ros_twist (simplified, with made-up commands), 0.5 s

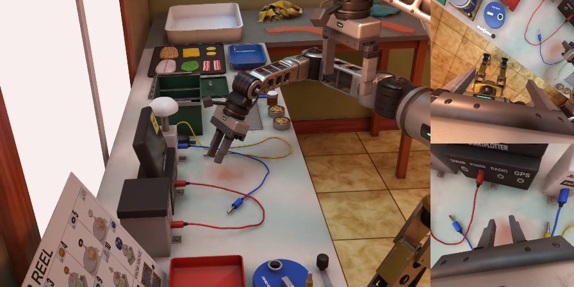R 474 -406 72, 49 4 -87, 10 -100 0, 30. L 338 -47 398, 0 0 -100, 0 -100 0, 110. Base. Camera 909 698 769, -32 -81 -49, -92 39 -4

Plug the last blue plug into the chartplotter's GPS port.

right_twist: {linear: {x: -0.031, y: 0.169, z: -0.022}, angular: {x: 0.00, y: -0.01, z: 0.62}}
right_gripper: {position: 0.030}
left_twist: {linear: {x: 0.000, y: 0.000, z: 0.000}, angular: {x: 0.00, y: 0.00, z: 0.00}}
left_gripper: {position: 0.110}
cmd_vel: {linear: {x: 0.000, y: 0.000}, angular: {z: 0.000}}
